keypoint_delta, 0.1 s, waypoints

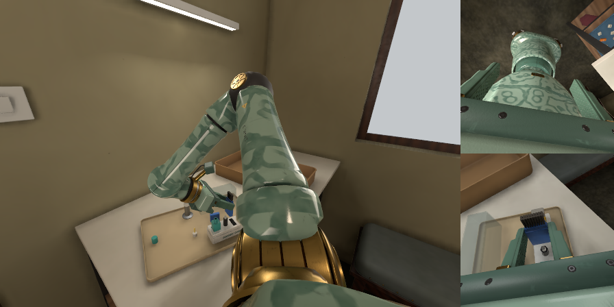R -10 348 482, 72 58 39, 48 -1 -88, 33. L -186 234 -98, 12 99 -1, 16 -1 99, 110. Base. Head -81 21. Camera 469, 0 36 93, 100 0 0

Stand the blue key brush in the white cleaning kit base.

R504531501516481497508481511 L501500499500499501500499501 B500500500
